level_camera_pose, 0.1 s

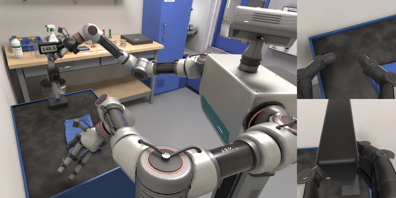R -466 377 996, -73 49 -48, -56 -1 83, 9, tips 0 -16 145, 23 11 147, 0 11 147, -23 11 146. L -247 550 521, -79 60 -13, -16 0 99, 37, tips 0 28 145, 23 -103 129, 0 -26 146, -23 -103 129. Base. Camera 1624, 4 51 86, 100 -7 0
R383594499427549452444499583009t500500500i500500500m500500500r500500500 L438638380421560487484500599037t500500500i500500500m500500500r500500500 B500500500

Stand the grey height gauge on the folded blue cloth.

R384593499427549451444499583000t500518492i500490495m500489495r500490496
